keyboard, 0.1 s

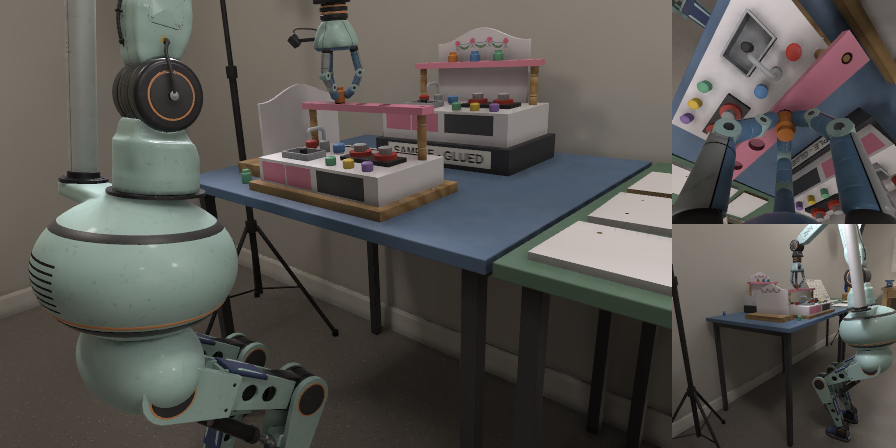R 0 98 1176, 0 100 1, 57 -1 82, 18, tips 0 -16 146, 16 9 146, -15 9 146. Base. Camera 1060, -2 32 95, 100 7 0

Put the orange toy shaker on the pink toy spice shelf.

> f1 x15 index -1 1 0
